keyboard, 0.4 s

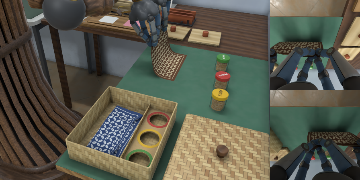R 72 500 1015, 28 95 -11, 89 -21 40, 0, tips 0 -7 182, 13 0 180, 1 12 183, -12 4 182. L 135 500 1173, 28 95 -11, -36 21 91, 9, tips 0 16 180, 14 1 175, 3 -12 182, -4 0 181. Base. Camera 648, 0 60 80, 100 0 0

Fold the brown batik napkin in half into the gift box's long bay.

R> d47 r77 s24 j1 L> d47 r77 s24 j1 x9
